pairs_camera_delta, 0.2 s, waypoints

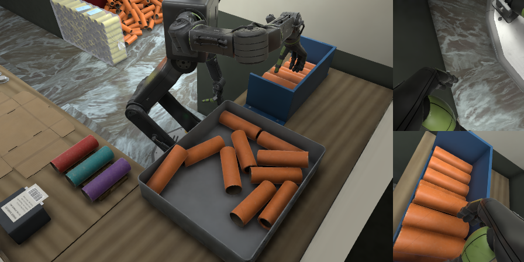R 354 -251 1224, -20 78 59, 80 -22 56, 81, tips 15 -1 124, 21 95 126, 4 95 125, -12 95 121, -27 94 107. L 91 -166 2032, -62 30 73, -74 -52 -42, 96, tips 15 12 123, 21 -106 124, 4 -106 125, -13 -107 122, -28 -104 102. Base. Camera 1685, -1 -70 -71

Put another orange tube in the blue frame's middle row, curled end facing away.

R: position x=-25 y=+37 z=-42 rotation rx=+0.6 ry=+8.4 rz=-0.6 grip=-1 thumb thumb_x=+0 thumb_y=+0 thumb_z=+0 index index_x=+0 index_y=+0 index_z=+0 middle middle_x=+0 middle_y=+0 middle_z=+0 ring ring_x=+0 ring_y=+0 ring_z=+0 little little_x=+0 little_y=+1 little_z=+0 | L: position x=+0 y=+0 z=+1 rotation rx=+0.0 ry=+0.1 rz=-0.1 thumb thumb_x=+0 thumb_y=+0 thumb_z=+0 | base forward=+0 left=+0 turn_left=+0.0
